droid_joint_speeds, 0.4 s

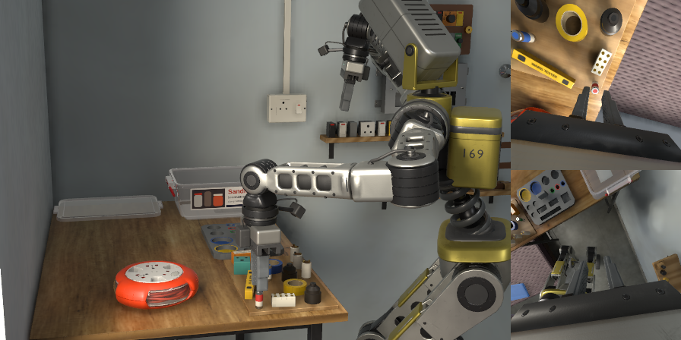R joints 127 57 -77 131 126 -103 66, 269 -181 323, 16 5 -99, 26 -96 -1, 30. L joints 113 98 -119 111 -96 85 -132, 312 469 64, 0 1 -100, -56 83 1, 23. Torso joints 316. Base. Camera -58 1747 594, 28 -93 -23, -96 -29 1

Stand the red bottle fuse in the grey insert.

[0.00, 0.00, 0.00, 0.00, 0.00, 0.00, 0.00, 0.73, -0.07, -0.01, -0.06, -0.03, -0.01, -0.15, -0.01, 0.79, 0.000, 0.000, 0.000, 0.000]
